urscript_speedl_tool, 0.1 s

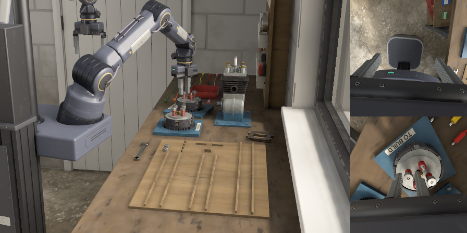R 41 571 2093, 0 100 0, 81 0 58, 25. L -347 377 1996, 0 100 0, 94 0 -33, 110. Base. Camera 668, 0 31 95, 100 0 0

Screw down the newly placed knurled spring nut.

speedl(in_tool([-0.003, 0.000, -0.002, -0.02, -0.02, -2.10]), a=5) # right
rq_move(198) # right
speedl(in_tool([0.000, 0.003, 0.000, 0.00, 0.00, 0.00]), a=5) # left
rq_move(0) # left
set_base([0.000, 0.000, 0.00])
